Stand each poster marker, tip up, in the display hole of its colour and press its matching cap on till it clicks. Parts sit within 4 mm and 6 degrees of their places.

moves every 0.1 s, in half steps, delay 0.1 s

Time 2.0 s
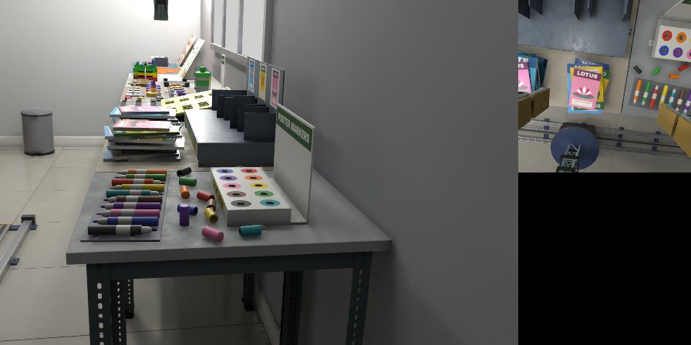C516 R434501610500600500519500402176e331360614

hold
R502504488
R506508472501500502500
R511516448499500503500
R517520430500500504500
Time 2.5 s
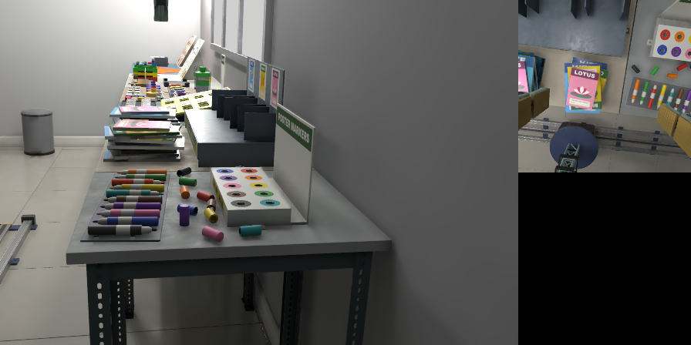C516 R435503604499600500519500402176e333361611

R518524417500500504500
R522528405498500505500
R521532398498500505500
R523532393498500505500
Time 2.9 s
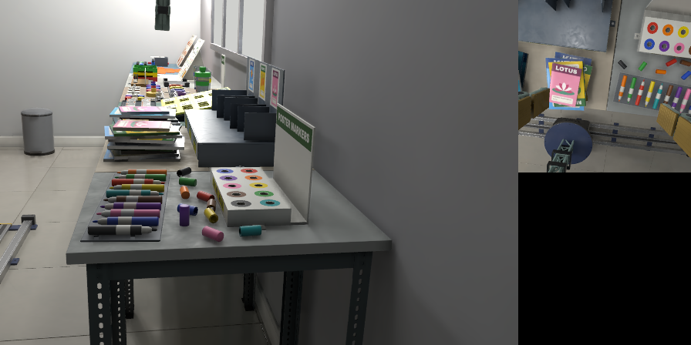C516 R439508586494600500519501402176e340369601

R524532389495500504500
R525532391495500504500
R525534393495500504500
R524534389495500504500
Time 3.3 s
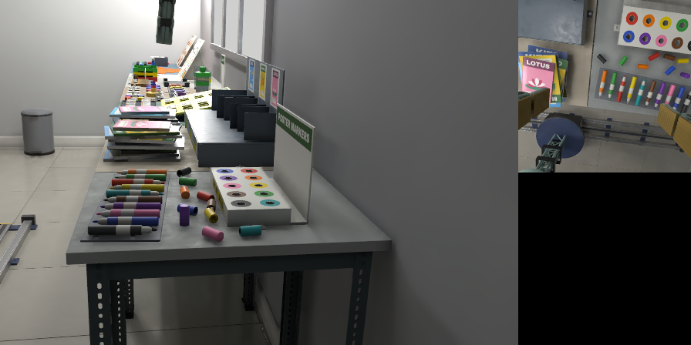C516 R444515563490600499519501402176e349381589

R522532390495500504500
R523532391495500504500
R523534391495500504500
R523534391494500502500
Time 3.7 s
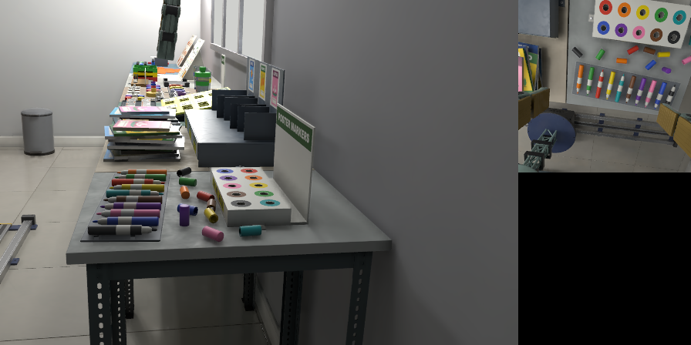C516 R449522540486599498519501402176e357395576

R524534393494500502500
R522530400494500502500
R520528412
R516524422496498500500
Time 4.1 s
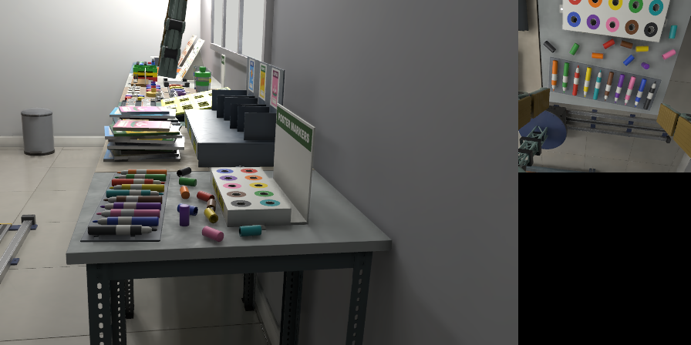C516 R453528519483599497519501402176e363411564

R513518441496498500500
R509514459496500500500
R504506479496500500500
R503500492
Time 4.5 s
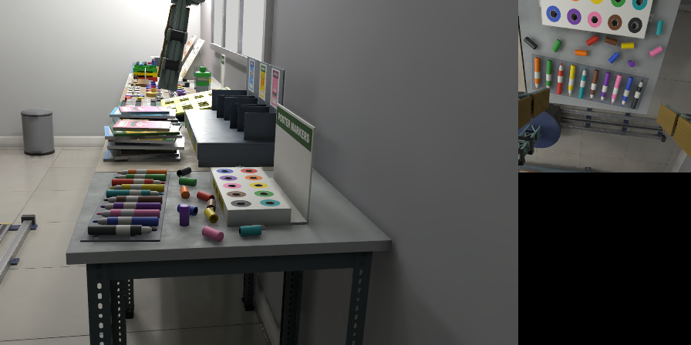C516 R455531509482598496519500402176e365420559

hold
hold
hold
hold
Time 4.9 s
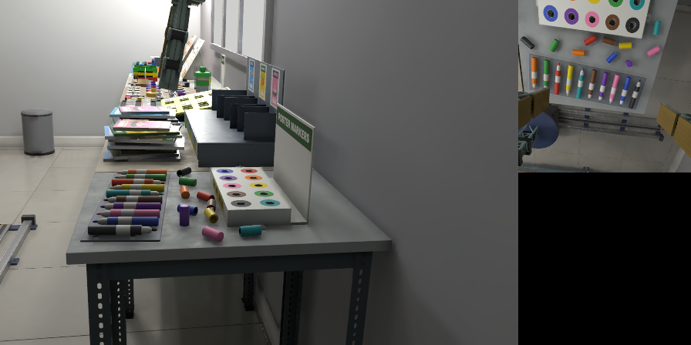C516 R455531509483598495520499402176e365419559

R499500503 B500499500
R500500504 B500498500
R500500506 B500497500
R499500509 B500496500
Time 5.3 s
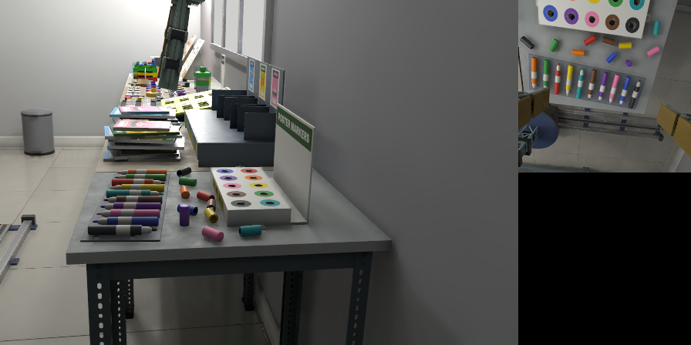C516 R455531509483598495520498402176e365418559

R497498510 B500495500
R498498512 B500494500
R497500514 B500493500
R497502514 B500492500
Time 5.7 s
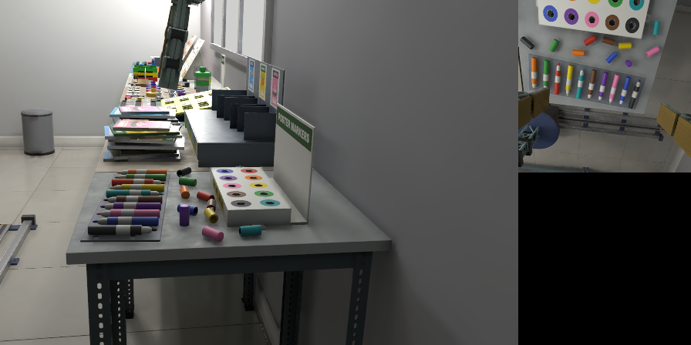C516 R455531509483598495520498402176e365416558

R495500515 B500491500
R496500517 B500491500
R496500521 B500490500
R496500523 B501489500
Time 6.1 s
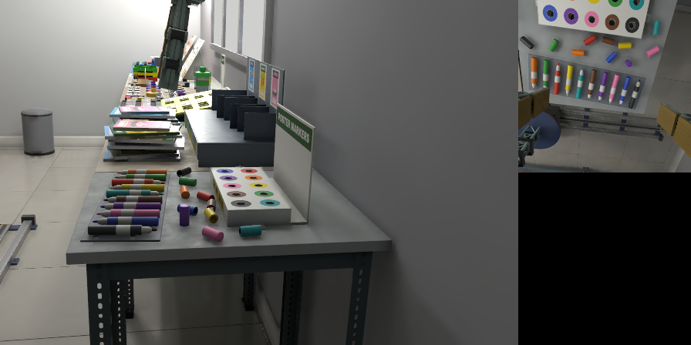C516 R455531509483598495520498402176e365414556

R495500524 B501488500
R495498526 B500487499
R493498526 B500487499
R495500526 B500486500
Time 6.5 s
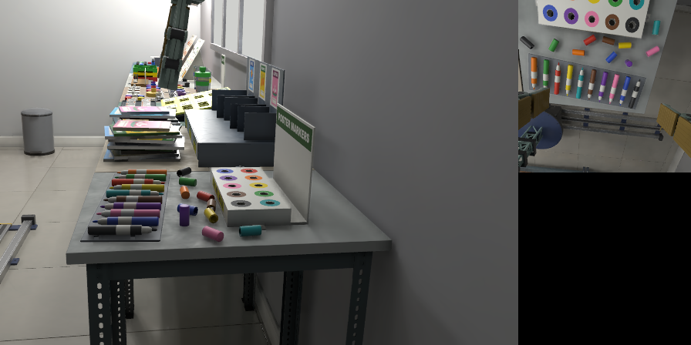C516 R455531509483598495520498402176e365410554

R494502528 B500485500
R492498529 B500484500
R495500530 B500484500
R493500531 B500484500
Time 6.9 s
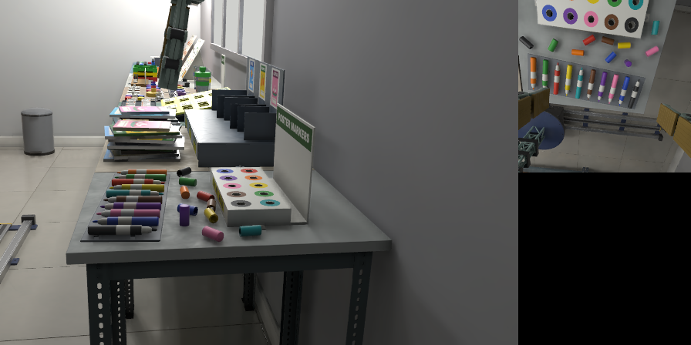C516 R455531509483598495520498402176e366406551

R494500533 B501484500
R492500533 B501483500
R495498535 B500483500
R492498533 B500483500
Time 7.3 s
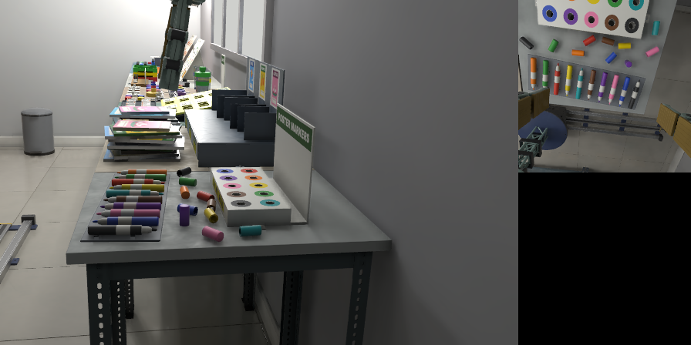C516 R455531509483598495520498402176e366403549

R493500535 B500482499
R493502535 B500482499
R492498533 B500482500
R493498535 B501482500
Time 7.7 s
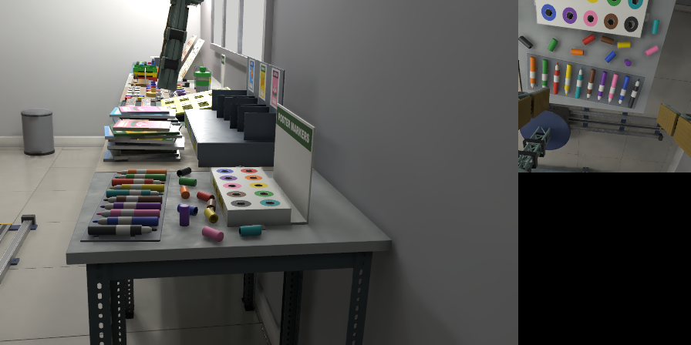C516 R455531508483598495519498402176e366400546

R493500535 B501482500
R493502535 B500482500
R493500535 B500482500
R493498535 B500482500
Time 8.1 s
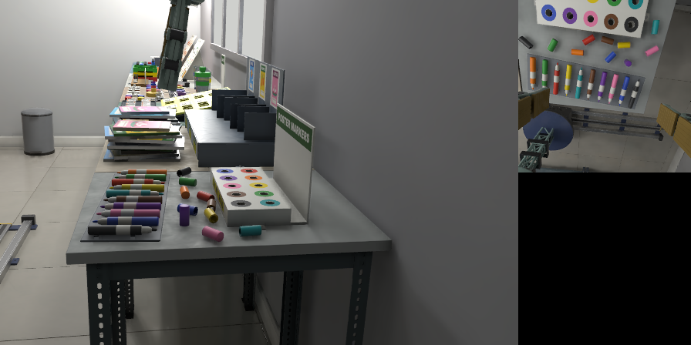C516 R455531509483598495520498402176e367396542

R494500533 B500482499
R491498532 B501483499
R494500533 B501483500
R494500533 B500484500
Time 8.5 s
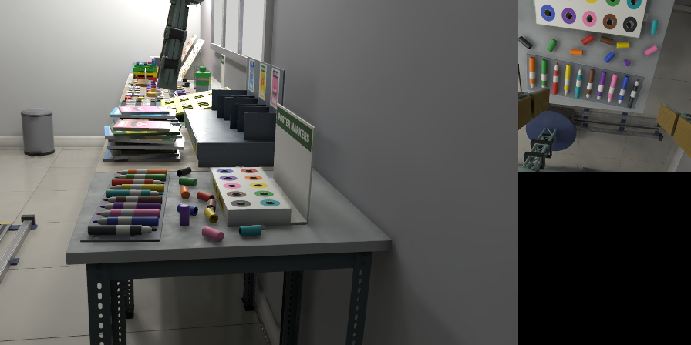C516 R455531508483598495519498402176e368393538

R493498531 B500484500
R494500528 B500485500
R494500528 B500485500
R494500528 B500486500
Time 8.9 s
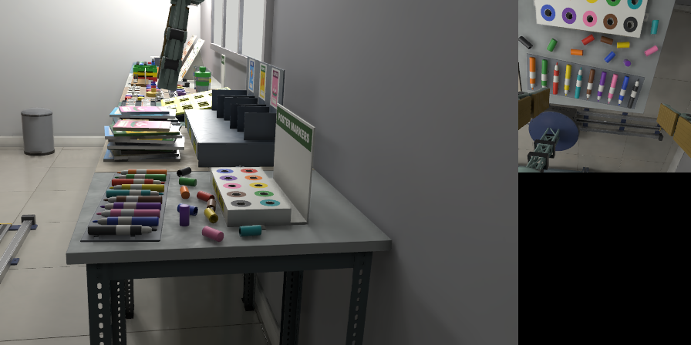C516 R455531508483598495519498402176e368391536

R496500528 B500486500
R495500526 B501487500
R495500524 B501488500
R496502521 B500488500
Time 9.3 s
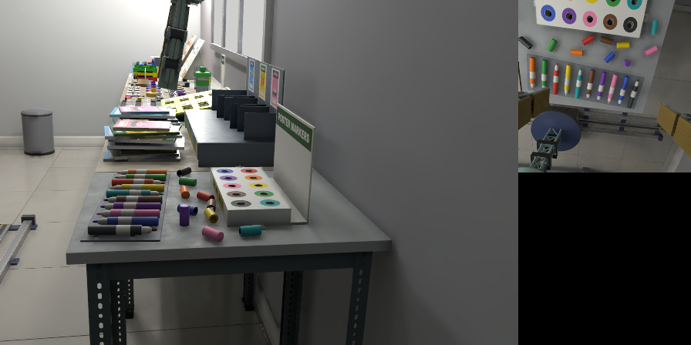C516 R455531508483598495519498402176e369389533

R493500520 B500489500
R497500519 B500490499
R498500520 B500491499
R498498516 B500492500
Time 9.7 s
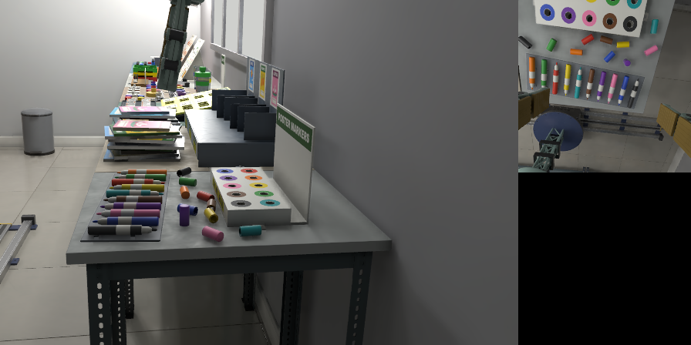C516 R455531507483598495519498402176e369388531

R499500513 B500493500
R496500512 B500494500
R498498510 B500494500
R497500508 B500495500
